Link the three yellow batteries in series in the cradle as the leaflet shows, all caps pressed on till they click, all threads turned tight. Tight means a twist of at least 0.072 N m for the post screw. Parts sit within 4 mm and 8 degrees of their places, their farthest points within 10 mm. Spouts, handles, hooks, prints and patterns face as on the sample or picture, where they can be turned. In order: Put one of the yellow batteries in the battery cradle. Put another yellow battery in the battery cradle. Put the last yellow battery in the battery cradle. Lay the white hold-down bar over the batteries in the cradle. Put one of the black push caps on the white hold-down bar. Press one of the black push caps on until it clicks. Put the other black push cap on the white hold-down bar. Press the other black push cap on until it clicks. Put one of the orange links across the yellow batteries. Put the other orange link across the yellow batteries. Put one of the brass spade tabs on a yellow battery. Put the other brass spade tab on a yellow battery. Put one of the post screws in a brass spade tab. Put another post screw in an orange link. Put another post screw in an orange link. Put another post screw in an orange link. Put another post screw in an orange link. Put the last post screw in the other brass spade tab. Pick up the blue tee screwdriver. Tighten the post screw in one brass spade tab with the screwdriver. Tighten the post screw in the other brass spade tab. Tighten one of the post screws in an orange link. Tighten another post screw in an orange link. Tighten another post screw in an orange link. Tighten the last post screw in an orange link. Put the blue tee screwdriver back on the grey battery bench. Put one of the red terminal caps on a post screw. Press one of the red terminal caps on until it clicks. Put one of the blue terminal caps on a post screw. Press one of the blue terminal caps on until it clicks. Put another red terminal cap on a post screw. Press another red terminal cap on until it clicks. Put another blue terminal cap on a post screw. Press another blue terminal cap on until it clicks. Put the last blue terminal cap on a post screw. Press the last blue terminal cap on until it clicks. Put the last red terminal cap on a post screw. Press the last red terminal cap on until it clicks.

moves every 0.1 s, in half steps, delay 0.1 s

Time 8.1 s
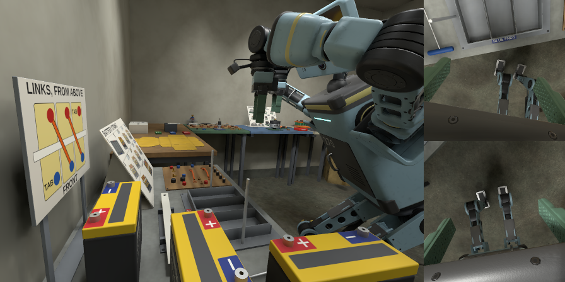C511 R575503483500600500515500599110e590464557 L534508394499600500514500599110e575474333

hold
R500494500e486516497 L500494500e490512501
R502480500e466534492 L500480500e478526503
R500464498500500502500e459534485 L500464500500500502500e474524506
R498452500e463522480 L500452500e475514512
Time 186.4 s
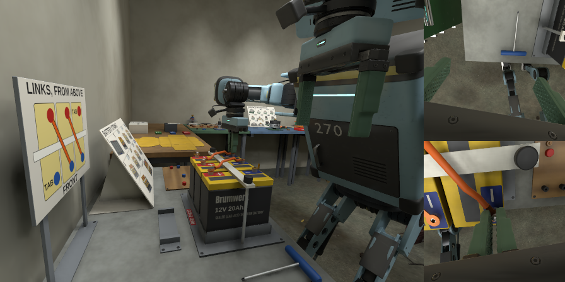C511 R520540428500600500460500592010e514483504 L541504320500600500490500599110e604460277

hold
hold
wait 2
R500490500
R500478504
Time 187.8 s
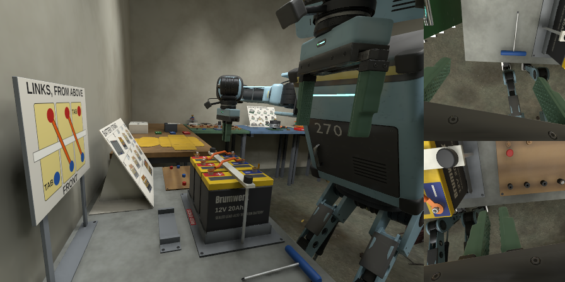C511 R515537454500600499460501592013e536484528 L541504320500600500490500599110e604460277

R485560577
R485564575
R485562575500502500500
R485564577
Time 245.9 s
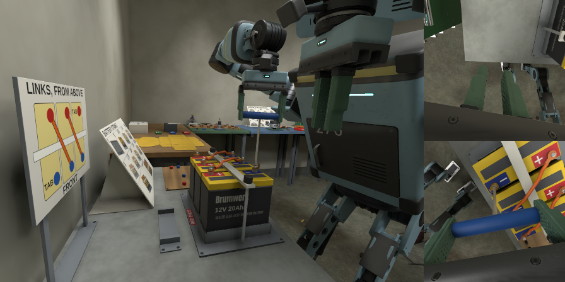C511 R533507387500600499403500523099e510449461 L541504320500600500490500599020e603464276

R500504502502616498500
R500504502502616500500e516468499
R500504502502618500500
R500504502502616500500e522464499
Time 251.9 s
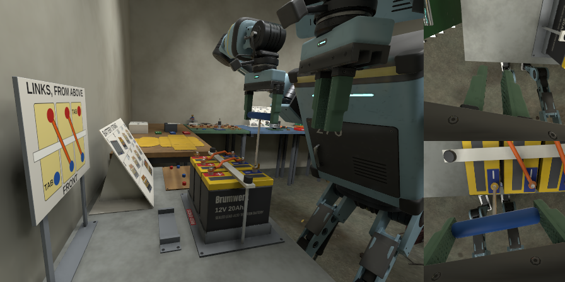C511 R533507387500600499475501597099e515442461 L541504320500600500490500599020e603464276

R500506502502594500500e502496498
R502504502502568500500e486524497
R500498502502536500500
R500492502502508498500
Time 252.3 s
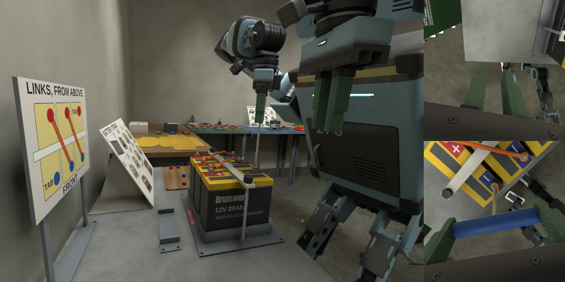C511 R533507387500600499536501593099e514443461 L541504320500600500490500599020e603464276

R500492502502478500500
R500496500500448500500
R500500498500418500500
R500500498500396500500
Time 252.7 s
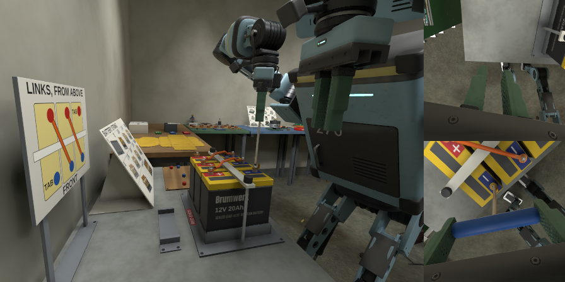C511 R533506387500600500511500599099e512446461 L541504320500600500490500599020e603464276

R500500500500386500500e484530497
R500498500500386500500
R500498500500386500500
R500500500500386500500e488528497
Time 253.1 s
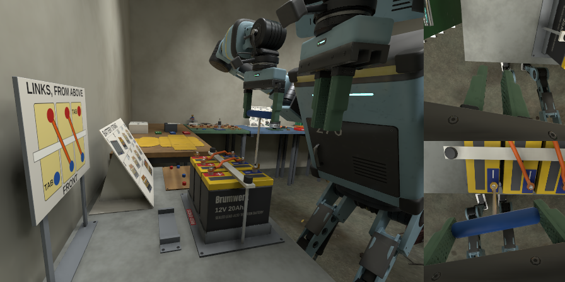C511 R533506387500600500432500574099e509453460 L541504320500600500490500599020e603464276

R500500500500390500500e494516498
R502500500500392500500e496510498
R502500500500390500500
R500500500500386500500e492522495
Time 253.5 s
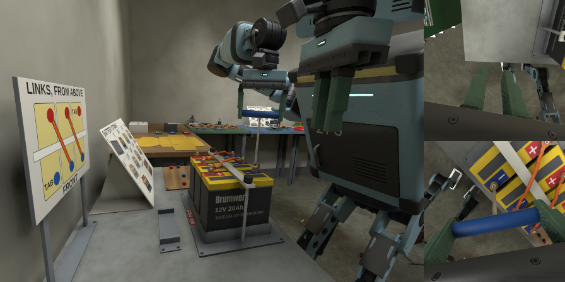C511 R534506387500600500400500499099e507457459 L541504320499600500490500599020e603464276

R500502500500386500500
R500498500500386500500
R500500500500384500500e492526495
R500500500500384500500
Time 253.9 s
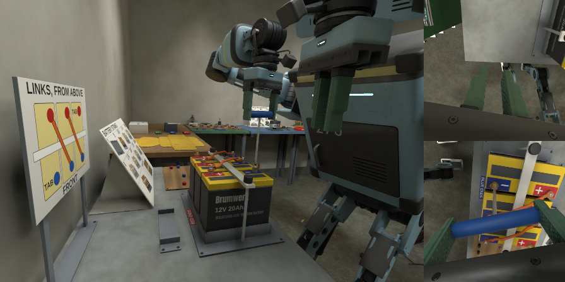C511 R533506387500600500436500423099e505463458 L541504320500600500490500599020e603464276

R500500500500386500500e494522496
R500500500500386500500
R500500500500384500500
R500500500500384500500e494520494
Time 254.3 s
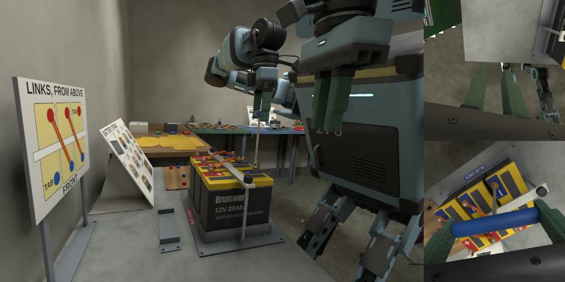C511 R533506387500600500518500402099e504469456 L541504320500600500490500599020e603464276

R500500500500384500500
R500498500498386500500e498516496
R500500500498402500500e500498504
R500500500500426500500e501482508
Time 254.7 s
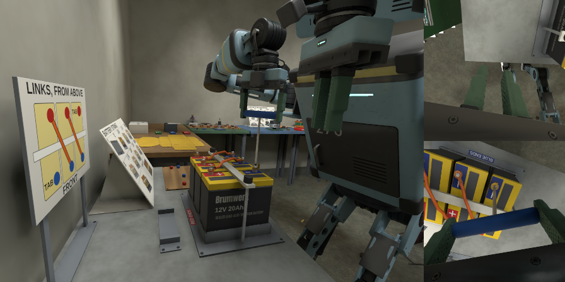C511 R533506387500600500586500449099e504471456 L541504320499600500490500599020e603464276

R502506500500458500500e504484504
R500508500
R500510500500498500500
R500504500
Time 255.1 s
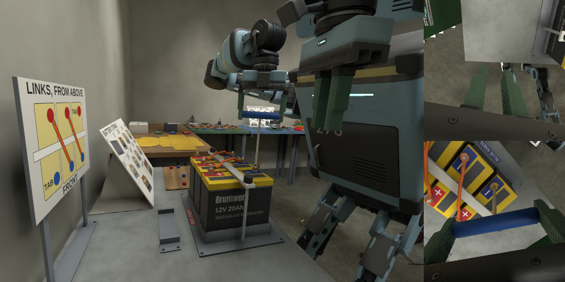C511 R533507387499600499596500473099e504469457 L541504320500600500490500599020e603464276

hold
hold
R500504500500526500500
R500504500500554500500
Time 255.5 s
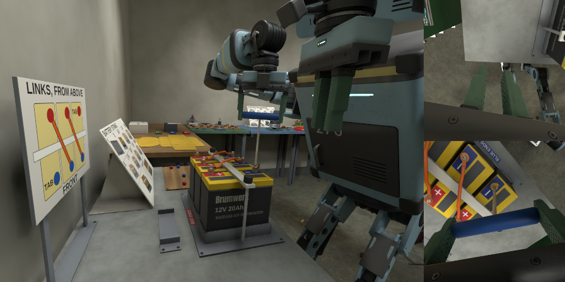C511 R533507387499600500594500466099e504469457 L541504320500600500490500599020e603464276

R500504500500584498500e504484504
R500504500500606498500
R500504500500614500500e505474508
R500504500500618500500
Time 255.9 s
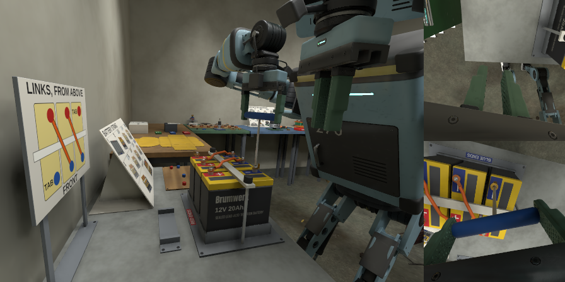C511 R533507387499600499548500412099e505464458 L541504320500600500490500599020e603464276

R500504500502618498500
R500504500502616498500e506478504
R500504500500616500500
R502504502500618500500e510472505
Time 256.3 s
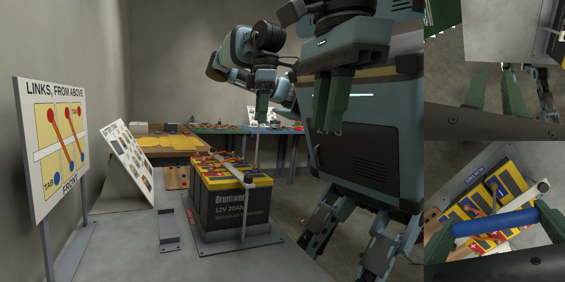C511 R533507387500600500464500407099e506459459 L541504320500600500490500599020e603464276

R500504500502618500500
R500504500502616498500e510472503
R500504502502618498500
R500504502500618500500e512472505
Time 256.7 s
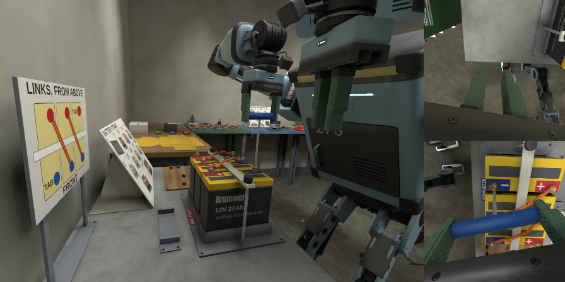C511 R533507387500600500405500468099e509453460 L541504320500600500490500599020e603464276

R500504502502616500500
R500506502502616498500e514470501
R500506502502618498500
R500506502502618498500e518468499
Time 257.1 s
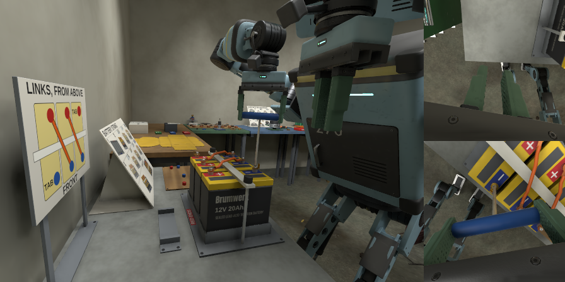C511 R533507387500600499415500553099e512447461 L541504320500600500490500599020e603464276

R500506502502616500500
R502506502502618500500e520466497
R500506502502618500500
R500506502502614498500
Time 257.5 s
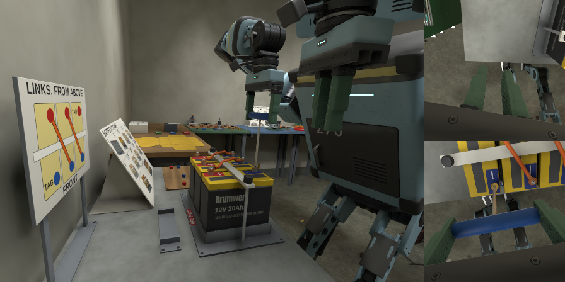C511 R533507387500600499486501599099e516439461 L541504320499600500490500599020e603464276

R500506502502594498500e502496498
R502504502502568500500e488518499
R500498502502536500500e484526501
R500494502500508498500e486524501
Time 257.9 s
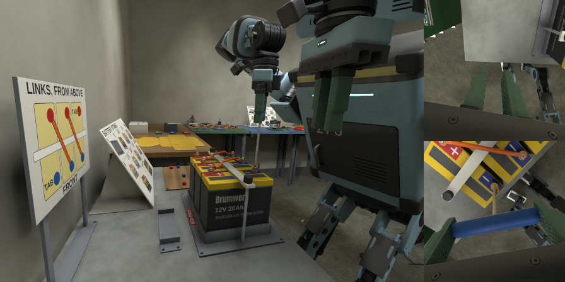C511 R533507387500600499537501593099e515441461 L541504320500600500490500599020e603464276

R500492502500478500500e484526499
R500496500500450500500e486524497
R500500498502418500500
R500500498500396500500
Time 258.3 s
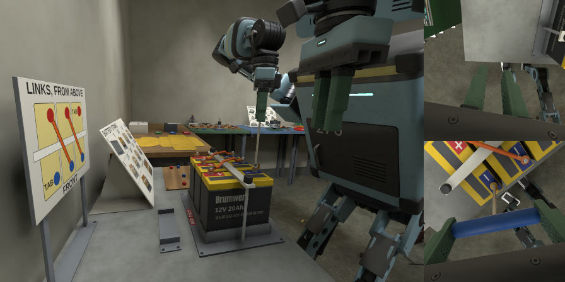C511 R533506387500600500501500600099e512447461 L541504320500600500490500599020e603464276

R500498500500388500500
R500500500500386500500e488526495
R502500500500384500500
R502500500500386500500
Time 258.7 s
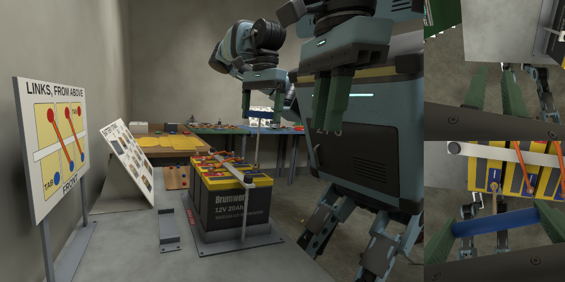C511 R533506387500600500425500566099e509453460 L541504320500600500490500599020e603464276

R500500500500388500500e494514498
R500500500500392500500
R500498500500392500500e494516496
R500500500500386500500
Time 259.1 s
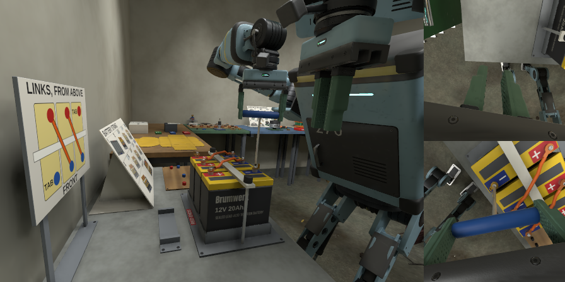C511 R533506387500600500401500489099e507458459 L541504320500600500490500599020e603464276

R500500500500386500500
R500500500500386500500e492524497
R500500500500384500500
R502500500500384500500
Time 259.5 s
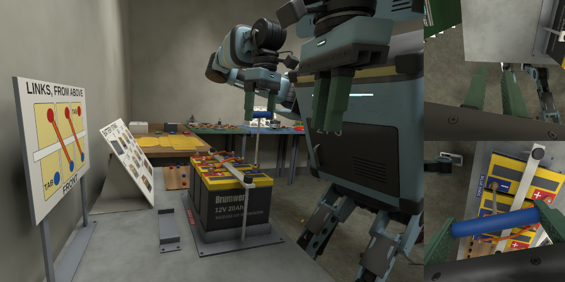C511 R533506387500600500445500417099e505463458 L541504320500600500490500599020e603464276

R500500500500384500500e494522496
R500500500500384500500
R500500500500384500500
R500500500498384500500e496522496
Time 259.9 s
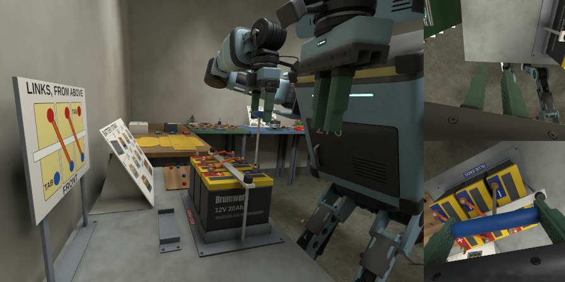C511 R534506387500600500529500404099e504469456 L541504320500600500490500599020e603464276

R500500500498386500500
R500500502500386500500
R500500500500402500500e502492498
R500500500500428500500e505462512
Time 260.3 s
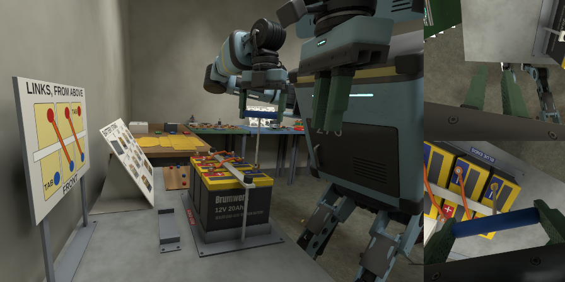C511 R533506387500600500590500455099e504472456 L541504320500600500490500599020e603464276

R500502500500458500500e505468514
R500510500500484500500
R500512500
R500504500500500500500
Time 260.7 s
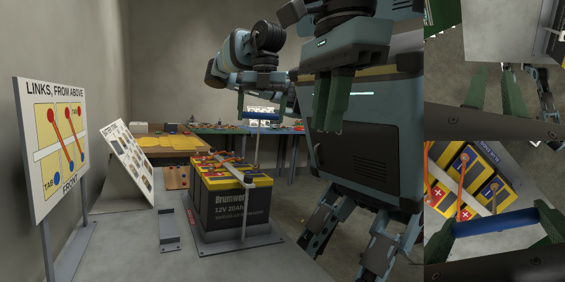C511 R533507387500600500596500473099e504468457 L541504320500600500490500599020e603464276

hold
hold
R500504500500526500500
R500504500500556500500
R500504500500584500500e504484504
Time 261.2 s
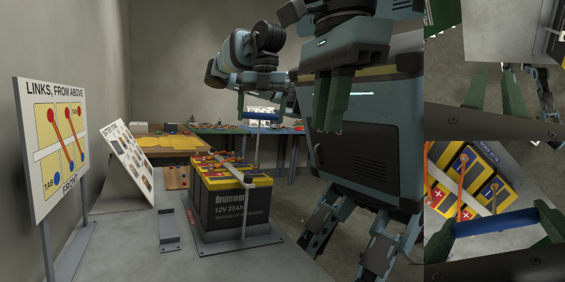C511 R533507387500600500592500461099e504467457 L541504320500600500490500599020e603464276

R500504500500606500500
R500504500500616500500e505476508
R500504500500618500500
R500504500500618500500e508472507
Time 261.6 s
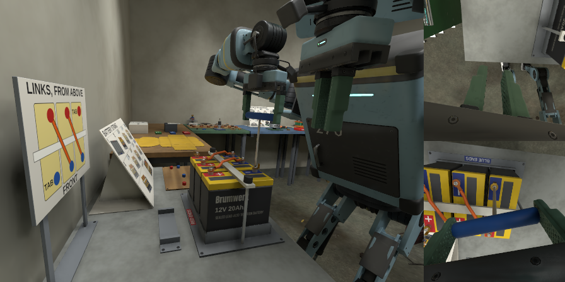C511 R534507387499600499539500408099e506462459 L541504320500600500490500599020e603464276

R500504500502618498500
R498504500502618498500e508474505
R500504502502618500500
R500504502502618500500e510474503
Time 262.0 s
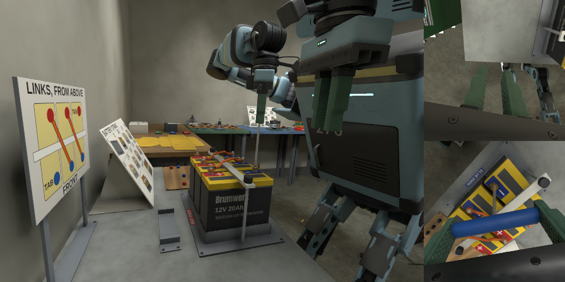C511 R533507387500600500454500411099e507456460 L541504320500600500490500599020e603464276

R500504502502618500500e512470503
R500504502502618498500
R500504502502618498500e514470501
R500506502502618498500
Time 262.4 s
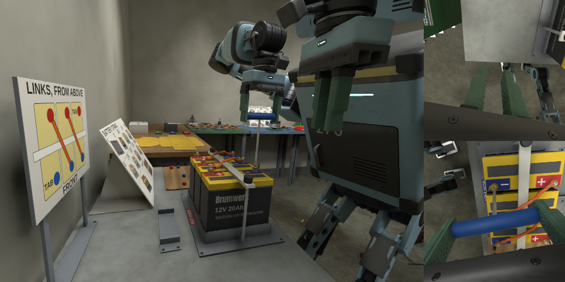C511 R533507387500600499402500478099e510450461 L541504320500600500490500599020e603464276

R500506502502612498500e514472499
R502506502502584498500
R500500500500488500500
hold
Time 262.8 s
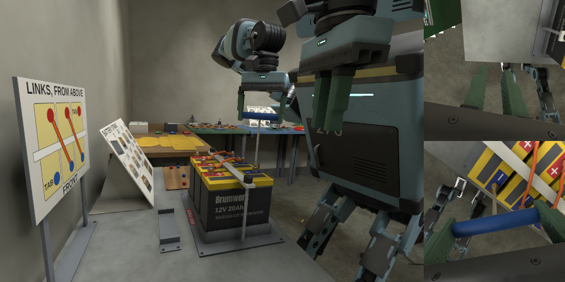C511 R533507387499600499409500542099e512447461 L541504320500600500490500599020e603464276

hold
hold
hold
R500504500502524500500
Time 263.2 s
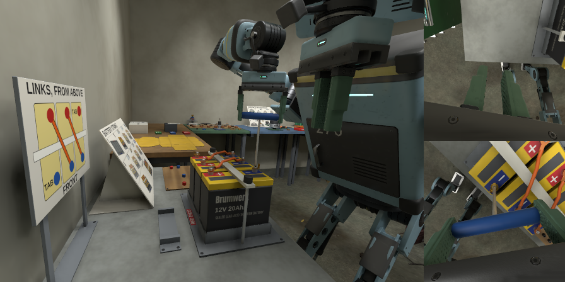C511 R533507387500600499403500526099e511448461 L541504320500600500490500599020e603464276

R500506498502550500500e508484495
R500506498502558500500
R500506500502554500500
R500506502500534500500
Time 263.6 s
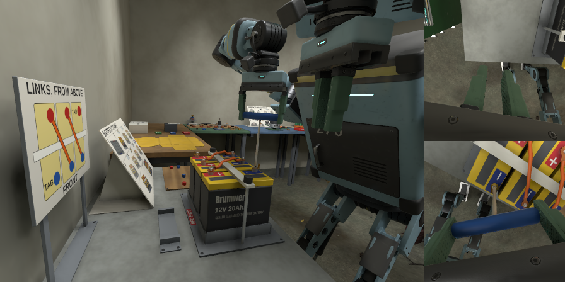C511 R533507387499600500420499560099e513445460 L541504320500600500490500599020e603464276

hold
hold
hold
R500504500502500498500
R500498500502494498500
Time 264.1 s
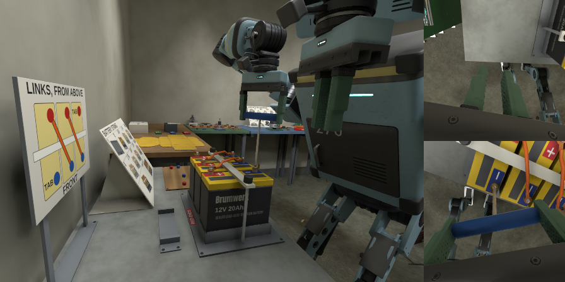C511 R533507387499600500423500564099e513444461 L541504320500600500490500599020e603464276

R498482502500470500500e502498502
R494464506500444500500e498506506
R481460513500420500500
R466468524500406500500
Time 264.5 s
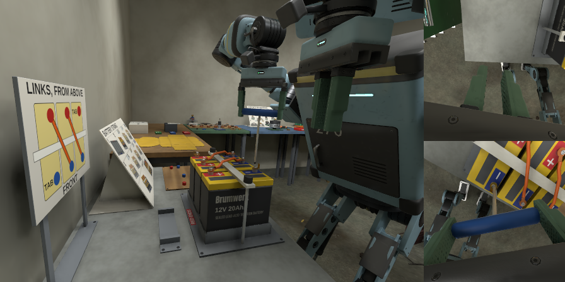C511 R532502388500600500407500538099e512446463 L541504320500600500490500599020e603464276

R452482533500402500500
R443492540500402500500e487538545
R441498544500404500500e491536546
R441500544500402500500e493536546
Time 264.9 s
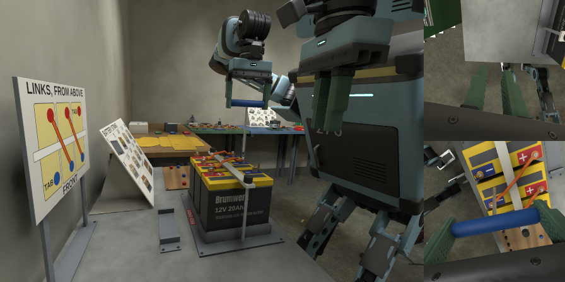C511 R521499395500600500406500465099e509455472 L541504320500600500490500599020e603464276

R441500542500404502500e495534544
R439500542500406502500e498530538
R441500542502408502500e500528538
R443500542502408500500e502524534
